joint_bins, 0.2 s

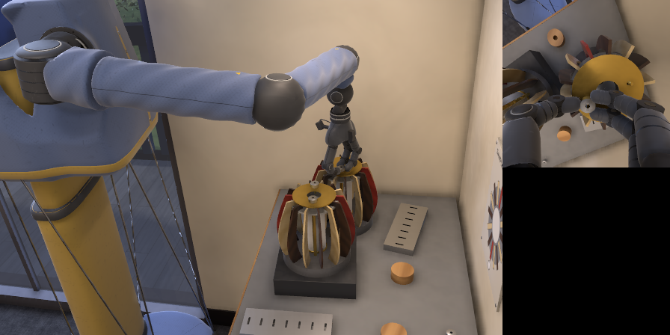R joints 84 12 -96 88 -83 -5 112, 756 89 218, 0 0 -100, 59 81 0, 13, tips 0 -20 159, 15 15 159, -15 16 159. Torso joints 890. Base. Camera 779 -1311 1071, -19 84 -51, 98 16 -10

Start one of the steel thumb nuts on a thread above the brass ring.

132 128 123 130 132 131 197 0 128 128 128 128 128 128 128 128 128 126 128 128 128
